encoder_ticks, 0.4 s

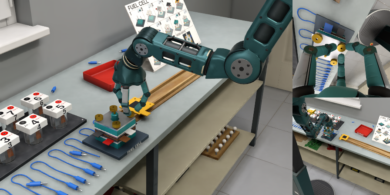R joints -14 15 86 -14 -63 -158, 524 86 115, 0 0 -100, -99 10 0, 26, tips 0 -22 150, 19 11 151, -18 10 151. Torso joints 819. Base. Camera -171 933 744, 53 -70 -48, -80 -60 0
1888,2218,3022,1887,1329,251,26,0,-22,150,19,11,151,-18,10,151,819,0,0,2048

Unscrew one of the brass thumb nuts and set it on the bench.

1827,2293,2916,1627,1102,786,40,0,-29,152,24,14,152,-25,14,152,819,0,0,2048
